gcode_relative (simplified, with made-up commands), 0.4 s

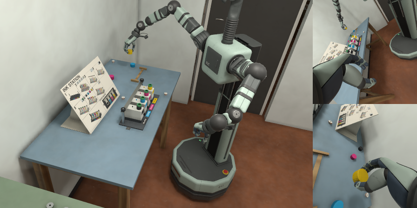R 443 -581 992, 0 -1 -100, 99 15 0, 31, tips 13 17 104, 20 61 106, 5 61 105, -8 36 47. L 453 428 1012, 0 0 -100, 0 100 0, 39, tips 13 -14 105, 20 -65 105, 5 -65 105, -8 -34 56. Base. Camera 1070 1144 1864, -37 -72 -59, -91 41 7

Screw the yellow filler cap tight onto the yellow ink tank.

T1 G91 G1 X1.6 Y95.7 Z5.4 A0.0 B0.2 C29.1 S16.4
T2 G91 G1 X0.0 Y0.0 Z0.0 A0.0 B0.0 C0.0 S38.2
